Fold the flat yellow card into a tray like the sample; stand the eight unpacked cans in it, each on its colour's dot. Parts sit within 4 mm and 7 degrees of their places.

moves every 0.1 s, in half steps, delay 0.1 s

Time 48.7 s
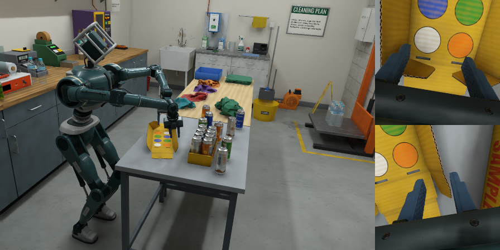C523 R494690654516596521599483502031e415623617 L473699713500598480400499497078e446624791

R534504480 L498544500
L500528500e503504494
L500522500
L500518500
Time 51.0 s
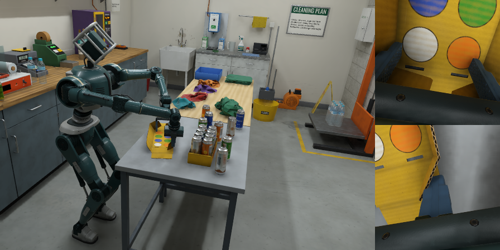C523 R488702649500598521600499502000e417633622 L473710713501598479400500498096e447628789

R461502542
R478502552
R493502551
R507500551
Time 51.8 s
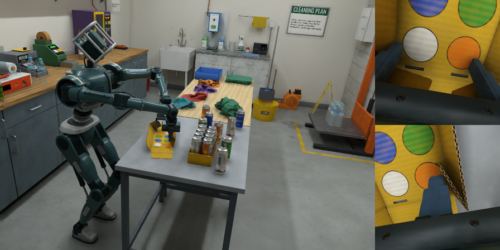C523 R485702666499598520600500502000e418629624 L473710713501598479400500498096e447627789

R513498507
R492492495
R479482488
R472470483
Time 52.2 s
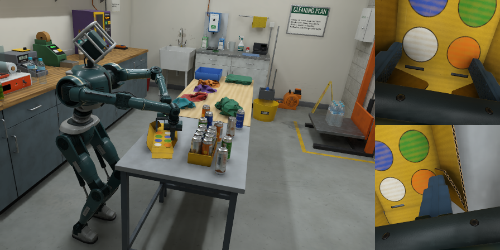C523 R486700667499598521600500503000e419631629 L473710713501598479400500497096e447627789

R470460481
R456456475502500504500
R439462469501500510500
R421478465500500516500e464462438
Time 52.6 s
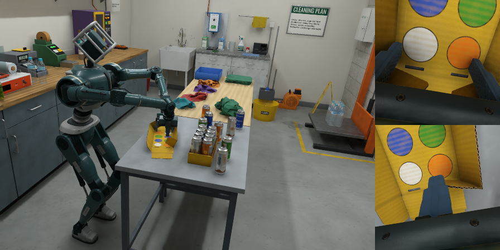C523 R478692663498598521600501502000e416623617 L473710713501598479400500497096e447627789

R413494463500500518500e462472440
R410502460500500520500
R408502460500500520500
R410506460500500520500
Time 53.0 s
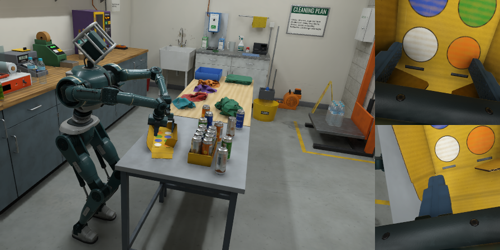C523 R459690655487597521599513502000e408617604 L473710713501598479400500497096e447628789

R413514463500500520500
R442542474
R479568488500500504500
R517558496499500486500
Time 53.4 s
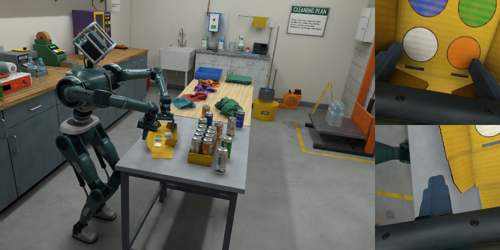C523 R444696648477595520597523502000e400617594 L473710713501598479400500497096e447628789

R544530499501500470500
R557510498499500468500e496492498
R561508496499500474500e505496507
R560504502500500484500e514504516
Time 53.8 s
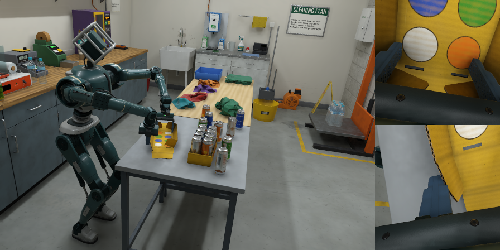C523 R453701647495598520600505502000e400620593 L473710713501598479400500497096e447628789

R553504510e524514525
R547502527e532508538
R542502543
R529500551
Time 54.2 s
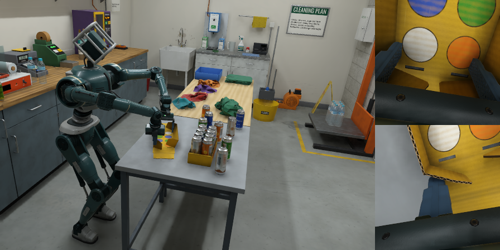C523 R463702651499598521600501502000e405622598 L473710713501598479400500496096e447628789

R510500553
R495500552
R481502550
R468502541
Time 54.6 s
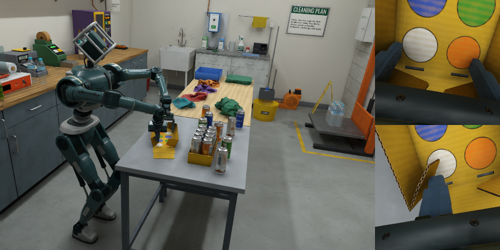C523 R464702662499598520600500502000e410622605 L473710713501598479400500496096e447628789

R460502532
R472500519
R489498507
R511490495
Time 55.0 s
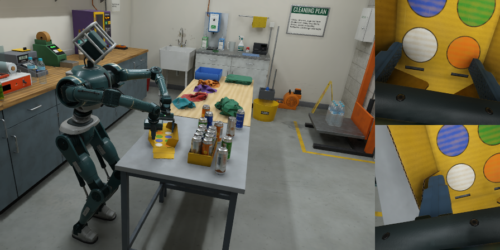C523 R458702667500598520600500502000e410620606 L473710713501598479400500496096e447628789

R525482489500500500540
R532470485500500500540
R532460481500500502540
R541452476492500501540
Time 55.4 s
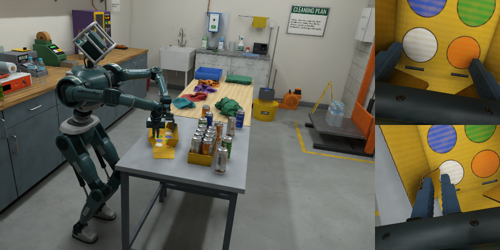C523 R462697665500598521600500502016e410619606 L473710713501598479400500496096e447628789

R547456473482500500540
R545468473472500499540
R539484472470500501540
R524494480480500500540
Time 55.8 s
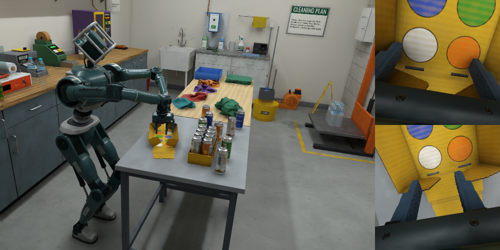C523 R471688660500600506600500502052e412615612 L473710713501598479400500496096e447628789

R509500493492500499540
R502502498498500500540
R502502500500500500533
hold
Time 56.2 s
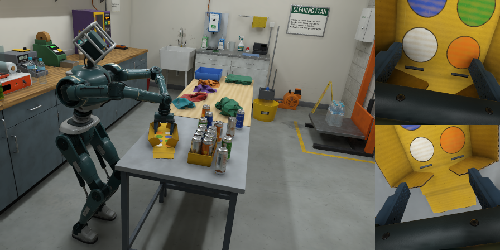C523 R473688658500600500600500502088e414614616 L473710713501598479400500496096e447628789

hold
hold
R507504493498494500500 L494504495502496502460
R513510487498490500500 L491486489502492502460
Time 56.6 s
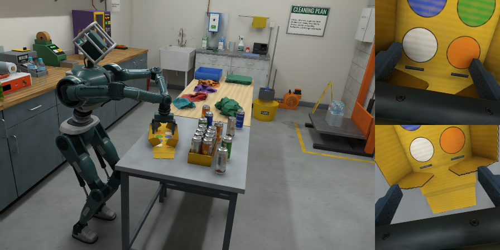C523 R473688658500600500600500502108e414614616 L473710713501598479400500496096e447628789

R511518489500492502500 L493448489500494502460
R505522494 L498410496500498500460
R500522500 L501404512508500501467
R500522500500500498486 L499424526516500502500
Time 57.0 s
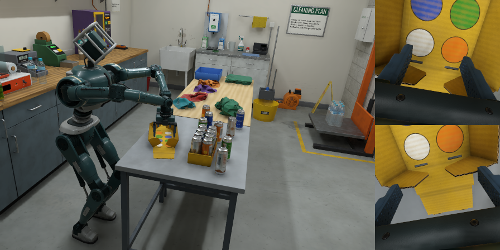C523 R475691656499600500600501507108e414616616 L472697712501598480400500493064e447624790

R500520500 L498460542526500503500
R500514500500500500476 L497490550532500501500
R500518500 L498504534522500502500
R500520500500500500480 L501504512510500501500
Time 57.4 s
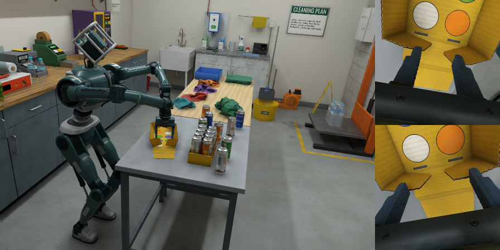C523 R475694656500600500600501507081e415618616 L471690720500600498400500492045e446617790

R498520500e502504502
R498522500500498500484e500502502
R498524500
R498524500500500500490
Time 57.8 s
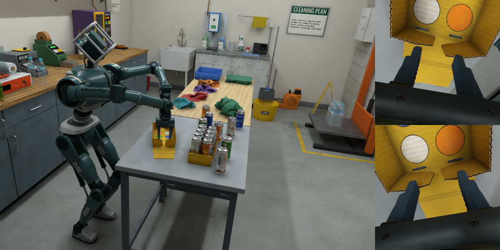C523 R475695656500600500600500507053e415618617 L471690721499600501400499492045e446617789

R498528500
R498528500
R496532500
R496534500
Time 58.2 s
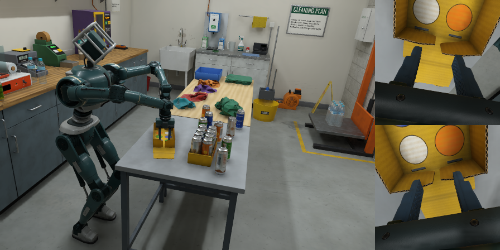C523 R475696656501600499600499507044e415618617 L471690721500600500400500492045e446617789

R496534500
hold
R496534500
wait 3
L504502498
L506504499
hold
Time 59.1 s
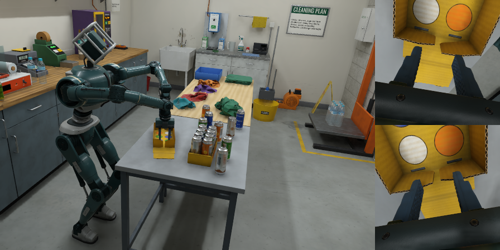C523 R475696656502600499600498507044e415618617 L471690721500600500400500492045e446617789

hold
L504502498
hold
L503506512
L500516540498500500500e482504534
L499536550e480510540
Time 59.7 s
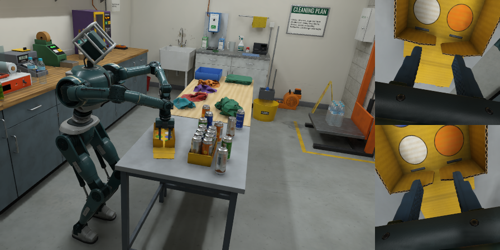C523 R475696656502600499600498507044e415618617 L471690722500600500400500492045e446618789

L499558532
L500562500500498500510
L506538464
L508514445500500502521
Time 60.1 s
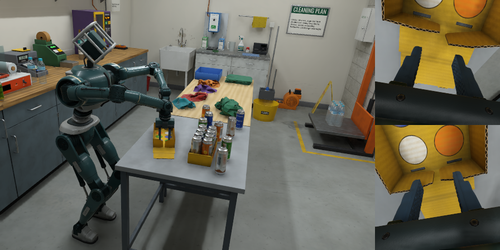C523 R476696656502600499600498507044e415618617 L470700728500600499400500492047e444621794

L508504443
L505502450500500500519
L505502454500500500500
L506502460500500500513
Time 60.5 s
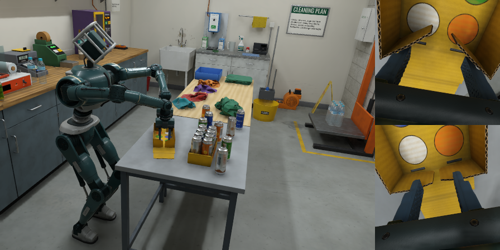C523 R476696656502600499600498507044e415618617 L471701718500600500400500491077e449622785

L505502468
L505502476
hold
hold
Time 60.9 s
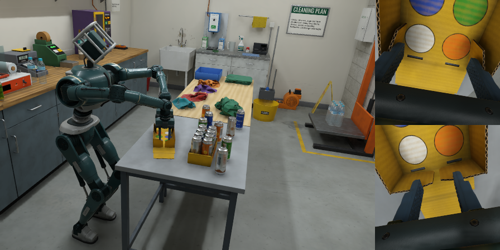C523 R476696656502600499600498507044e415618617 L472701711500600500400500491090e451622779

hold
hold
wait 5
L503502508500500500490
L501500524500500500490
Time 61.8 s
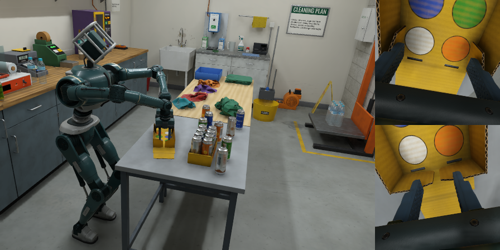C523 R476696656502600499600498507044e415618617 L472701711500600500400500491090e451622778

L501498544500500502490e484490540
L500498560500500502484
L499494562500494500460
L499486546502478500460
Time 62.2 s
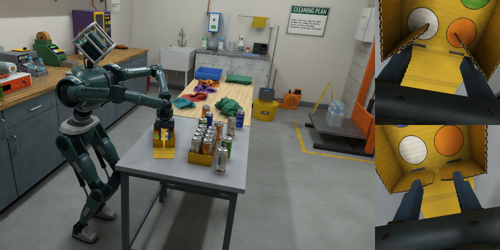C523 R476696656502600499600498507044e415618617 L471701719500600499400500491065e448621786

L501480530502466500460
L502480522500462502460
L502484520500460502462
L502488518500460502500
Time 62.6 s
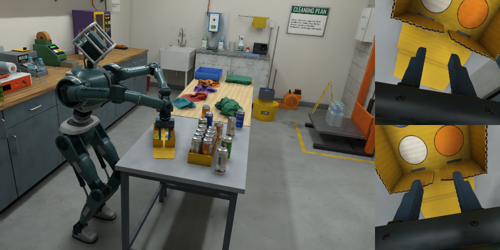C523 R476696656502600499600498507044e415618617 L470697727500600499404500471029e444620794

L502490518502462500500
L502492516502462500500
L502494514500460502500e491490513
L502496514500462502500
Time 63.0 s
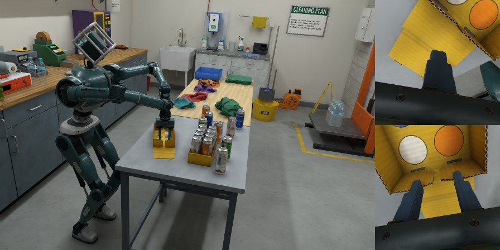C523 R476696656502600499600498507044e415618617 L470694731501600500416500445000e442619798

L503496512500462500500
L503498512500462500500
L503498512500460502500
L503498512502462502500
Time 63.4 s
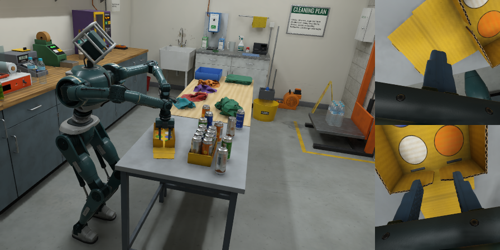C523 R476696656502600499600498507044e415618617 L470692734501600499435500424000e440618800

L503498512502462502500
L503498512500462500500
L503498512500460500500
L503498512500462500500
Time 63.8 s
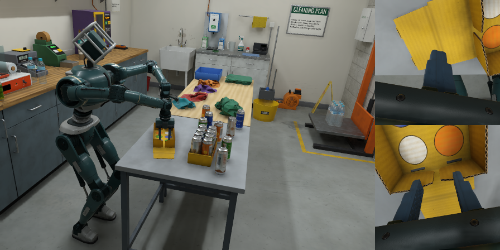C523 R476696656502600499600498507044e415618617 L470692737500600499460500409000e438618803

L501498512500462502500
L501498512500462502500e491494509
L503498512500462500500
L503498512502462500500
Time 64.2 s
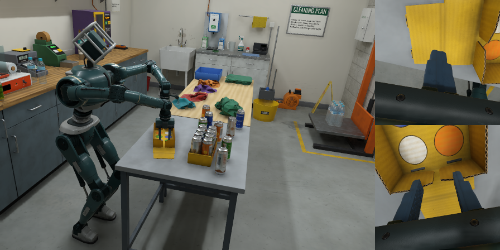C523 R476696656502600499600498507044e415618617 L469691740500600499487499401000e436618805

L503500510502468502500
hold
L504502500500496500500
hold
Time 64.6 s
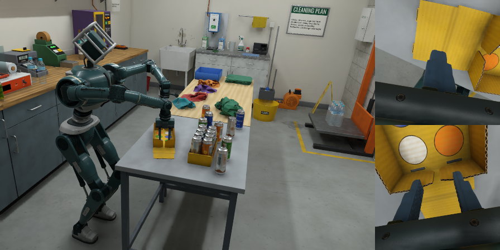C523 R476696656502600499600498507044e415618617 L469690742500600500508500400000e435618806

hold
L501520528
L500540556500500502500
L499554568
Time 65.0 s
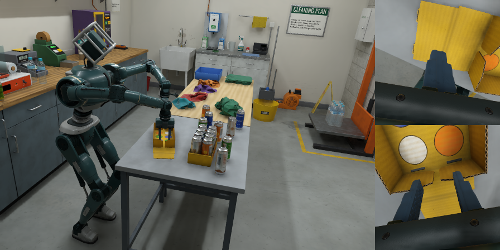C523 R476696656502600500600498507044e415618617 L469691744501600500508500400000e433619808

L500558558
L502568538
L502572522
L503558508
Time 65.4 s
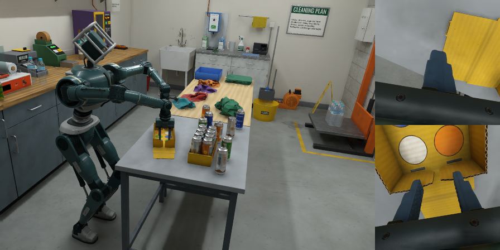C523 R476696656502600499600498507044e415618617 L468703756500600499509499400000e427624814

L502534498e511500489
L503516490e513496487
L505506487
L504506480
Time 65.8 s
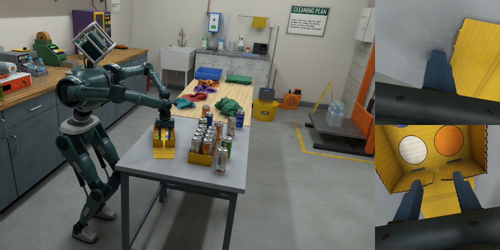C523 R476696656502600499600498507044e415618617 L468711757500600500509500400000e429625813

L504504478
L504494482
L503484488
L504474484
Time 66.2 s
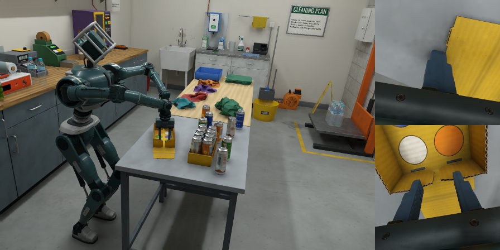C523 R476696656502600499600498507044e415618617 L468711755500600501509501400000e431625811

L504470480
L507470477
L507472473
L505476468
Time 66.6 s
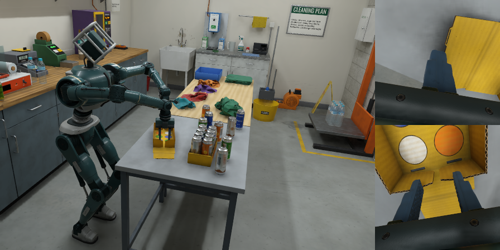C523 R476696656502600499600498507044e415618617 L468705754500600501509501400000e431624811

L506478464
L506482460
L506488458
L506502458
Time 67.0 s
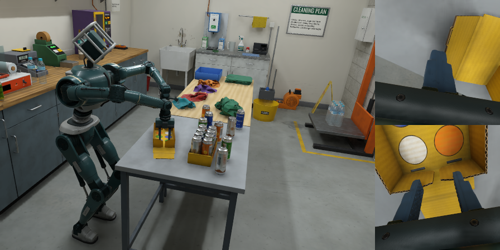C523 R476696656502600499600498507044e415618617 L469699749500600501509501400000e432622809

L506514458
L506514462
L507508469
L526506485500500502500e516492478
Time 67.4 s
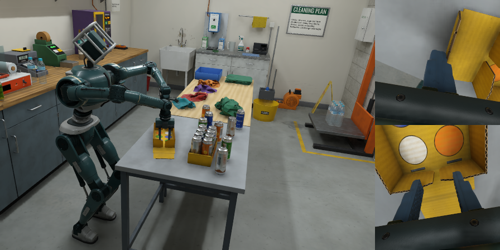C523 R476696656502600499600498507044e415618617 L470700742500600500508500400000e437621804

L546504503
L559502510
L555502510500500498500
L538502498499500494500
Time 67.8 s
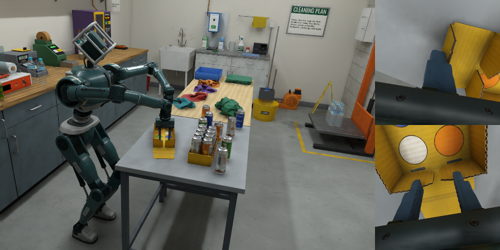C523 R476696656502600499600498506044e415618617 L477700741499600500508500400000e440621801

L518498484499500488510
L506488479502500480500
L504480478503500474524
L504476480501500472500
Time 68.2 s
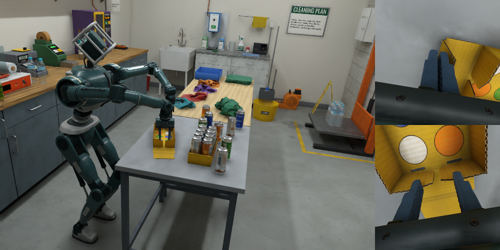C523 R476696656502600499600498506044e415618617 L481699739508600501508500400007e441620799

L502474482501500472522
L502476480501500472500
L504482478503500474519
L505488474503500474500
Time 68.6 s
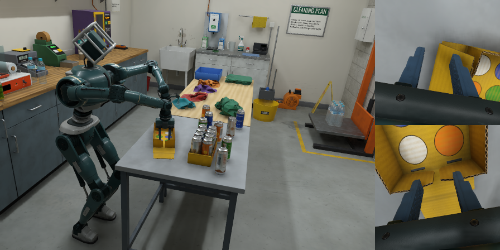C523 R476696656502600499600498506044e415618617 L482693736529596502508500400038e439618801

L505492470503500474517e512488481
L503498468503500472500
L505502468503500474506
L505508468503500476500
